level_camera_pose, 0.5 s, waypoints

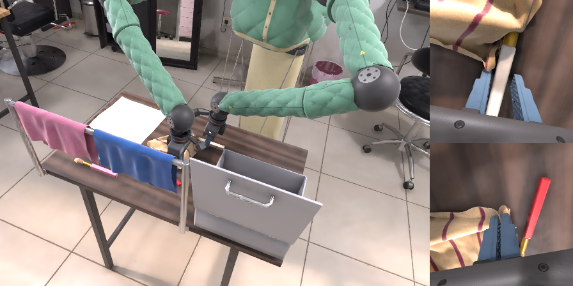R -46 847 770, 0 100 0, -35 0 -94, 2. L 59 877 918, -17 98 6, 35 0 94, 27. Camera 1653, 7 69 72, 100 -10 0
R488712442500600500465500406002 L515719480483598506535500594027

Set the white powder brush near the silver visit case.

R489712442500600500465500406000 L513719480483598506535500594020
